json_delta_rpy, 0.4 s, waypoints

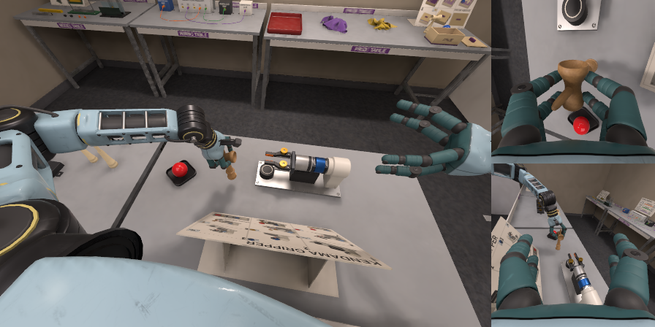R 456 -149 1223, 17 96 -20, 97 -13 21, 112, tips 19 -66 131, 19 66 131, -19 66 131, -19 -66 131. L 464 235 980, 37 -11 -92, -91 -24 -33, 28, tips 18 22 130, 19 -22 131, -19 -22 131, -19 22 131. Base. Camera 122 26 1481, 55 21 -81, 36 -93 0

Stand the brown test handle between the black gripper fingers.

{"right": {"position": {"x": -0.3, "y": -0.1, "z": 0.1}, "rotation": {"roll": 0.0, "pitch": -0.1, "yaw": 0.0}}, "left": {"position": {"x": 15.4, "y": -17.9, "z": -1.5}, "rotation": {"roll": -12.6, "pitch": 18.0, "yaw": 51.8}, "grip": 0.12, "thumb": {"thumb_x": 0.3, "thumb_y": -17.4, "thumb_z": -6.8}, "index": {"index_x": 0.0, "index_y": 29.0, "index_z": -13.5}, "middle": {"middle_x": 0.0, "middle_y": 29.9, "middle_z": -14.2}, "ring": {"ring_x": 0.0, "ring_y": -29.7, "ring_z": -14.1}}, "base": {"forward": 0.0, "left": -0.1, "turn_left": 0.0}}
